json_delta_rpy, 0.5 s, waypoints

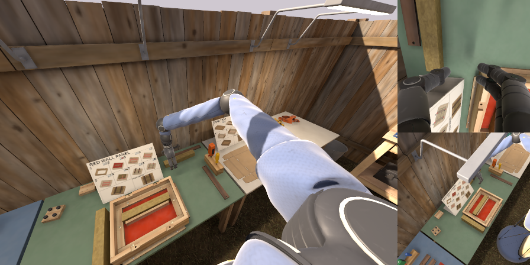R 833 -175 126, -1 0 -100, -100 -4 1, 59, tips 0 -41 176, 15 40 178, -15 40 178. Base. Camera 136 -47 934, 71 -37 -60, -47 -88 0

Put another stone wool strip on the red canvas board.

{"arm": {"position": {"x": 107.3, "y": -124.9, "z": -11.0}, "rotation": {"roll": -0.1, "pitch": -0.3, "yaw": 0.5}, "thumb": {"thumb_x": 0.0, "thumb_y": -0.3, "thumb_z": 0.0}, "index": {"index_x": 0.0, "index_y": -0.1, "index_z": 0.1}, "middle": {"middle_x": 0.0, "middle_y": 0.8, "middle_z": -0.4}}}
